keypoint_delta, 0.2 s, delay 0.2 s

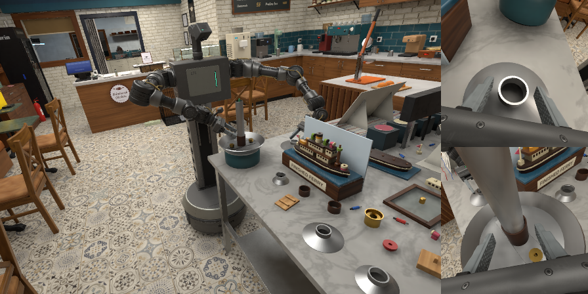R 30 507 1178, 82 57 -6, -7 0 -100, 66. L 401 638 1303, -77 58 -28, -35 -1 94, 68. Base. Camera 680, -4 44 89, 100 9 0

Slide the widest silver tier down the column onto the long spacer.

R484491501500500500500500500 L499507500499500499500500499 B500500500
